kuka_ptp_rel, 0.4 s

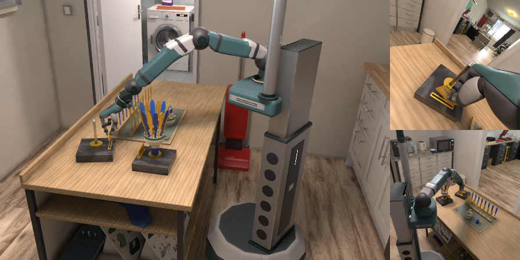R joints -53 66 65 11 13, 482 606 108, -9 11 -99, 73 68 0, 0, tips 15 38 124, 16 53 126, 6 45 62. Torso joints 730. Base. Camera -770 1526 882, 57 -69 -45, -76 -64 3

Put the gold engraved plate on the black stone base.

PTP_REL {A1 0.07, A2 0.10, A3 0.24, A4 -0.58, A5 0.10}
